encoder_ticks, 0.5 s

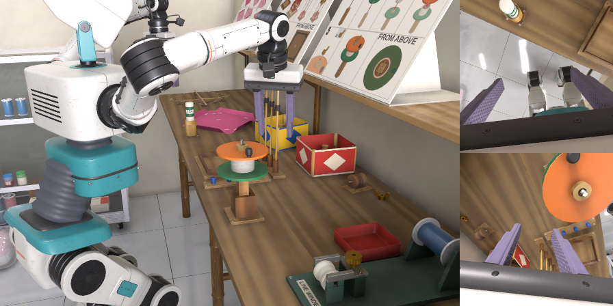R joints 44 128 -32 108 -51 86 -28, 284 -499 206, 22 11 -97, -42 91 1, 59. L joints 126 25 -89 95 -56 103 -106, 380 80 248, 0 0 -100, 0 -100 0, 128. Torso joints 214. Base. Camera -512 -1134 514, 66 67 -34, 70 -71 -2
2550,3506,1689,3274,1464,3032,1724,59,3482,2333,1038,3124,1417,3218,841,128,214,0,0,2048

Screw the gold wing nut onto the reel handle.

2713,3425,1318,3219,1424,2685,1619,60,3482,2333,1038,3124,1417,3219,841,128,214,0,0,2048
